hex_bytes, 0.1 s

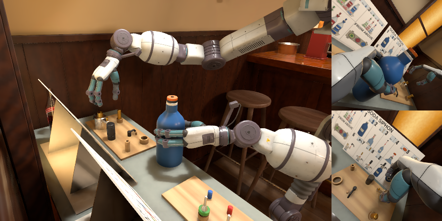R -234 335 859, 1 100 -1, -59 0 -81, 66, tips 21 15 153, 30 101 155, 6 101 155. L 28 370 679, -75 17 64, 65 0 76, 88, tips 22 -6 153, 31 -113 155, 7 -114 154. Base. Camera 498, 1 40 91, 100 -3 0

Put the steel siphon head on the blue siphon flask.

7608088A97F98018406D480080080080080080080080080080080080080080080062E800800800800800800800800800800800800
